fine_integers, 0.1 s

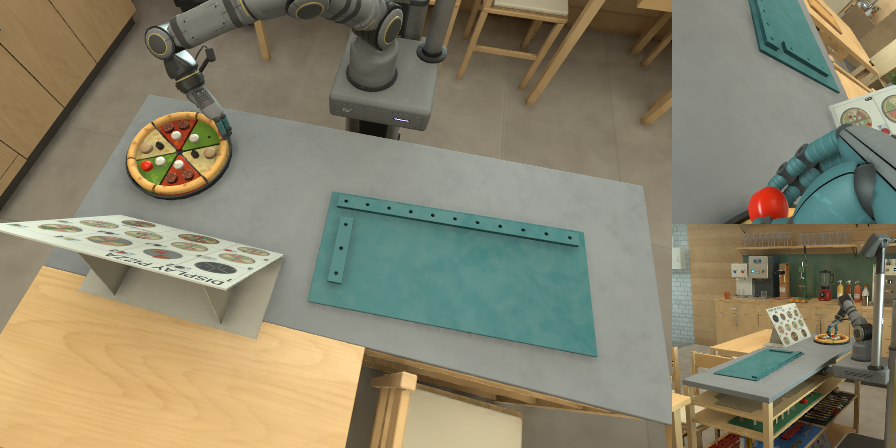R 386 -318 72, 0 1 -100, 65 76 0, 19, tips 13 23 105, 18 56 105, 4 54 105. Base. Camera 880 102 763, -40 -11 -91, -24 97 -1
38607,-31782,7221,-10779,-29480,-74,1940,1296,2295,10454,1754,5557,10516,377,5434,10510,0,0,0

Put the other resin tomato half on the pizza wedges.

38172,-37130,5980,-10819,-29519,-12,438,1381,3691,10068,1701,4624,10254,410,4928,10331,0,3,0
